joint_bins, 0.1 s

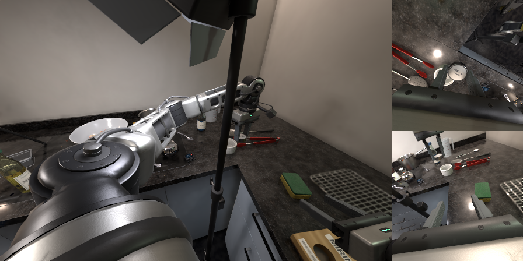R joints 41 31 -52 115 -124 48 -2, 448 45 144, 38 81 -44, 91 -42 0, 63. L joints 76 50 -60 79 -103 106 -69, 513 340 159, 0 0 -100, -100 7 0, 43. Torso joints 479. Base. Head 55 32. Camera 91 73 474, 49 69 -53, 82 -57 0

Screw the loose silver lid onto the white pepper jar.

128 128 128 128 128 128 128 147 128 128 128 128 128 128 128 88 128 128 128 128 128 128
